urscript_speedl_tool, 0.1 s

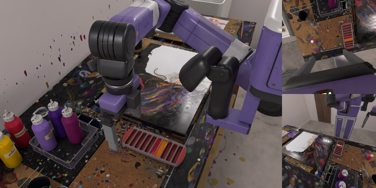R -68 513 438, 0 100 0, 46 0 89, 110. Camera 880, -4 67 74, 100 5 0

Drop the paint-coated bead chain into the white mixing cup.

speedl(in_tool([0.028, 0.054, 0.001, 0.00, 0.00, 0.18]), a=5)
rq_move(26)
